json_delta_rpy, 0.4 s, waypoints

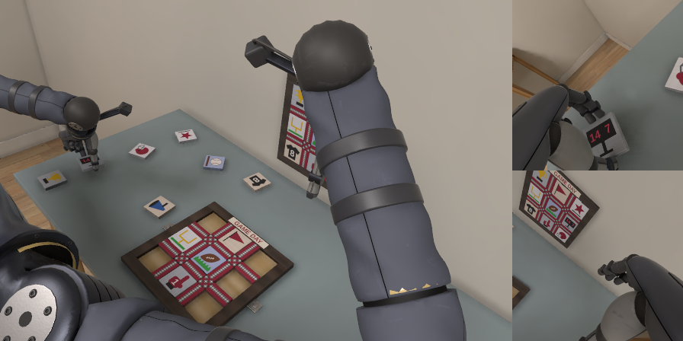R 436 -312 377, 0 0 -100, 100 0 0, 96, tips 15 -12 123, 21 106 124, 4 106 125, -13 107 122, -28 104 102. L 416 361 51, 0 0 -100, -25 -97 0, 53, tips 15 -9 125, 24 -77 126, 6 -78 125, -10 -41 62, -21 -40 56. Camera 9 -491 721, 63 47 -62, 64 -77 7

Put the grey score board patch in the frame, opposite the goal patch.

{"right": {"position": {"x": 0.3, "y": -0.6, "z": -0.3}, "rotation": {"roll": 0.0, "pitch": 0.0, "yaw": 0.1}, "thumb": {"thumb_x": -0.1, "thumb_y": 0.1, "thumb_z": 0.0}}, "left": {"position": {"x": -1.3, "y": -115.2, "z": 17.2}, "rotation": {"roll": 0.0, "pitch": 0.3, "yaw": -29.3}, "grip": 0.40, "thumb": {"thumb_x": 0.1, "thumb_y": -4.5, "thumb_z": -0.1}, "index": {"index_x": -0.2, "index_y": 2.4, "index_z": -0.2}, "middle": {"middle_x": 0.0, "middle_y": 2.4, "middle_z": -0.6}, "ring": {"ring_x": 0.0, "ring_y": -0.5, "ring_z": -0.3}, "little": {"little_x": 0.2, "little_y": -0.4, "little_z": -0.5}}}
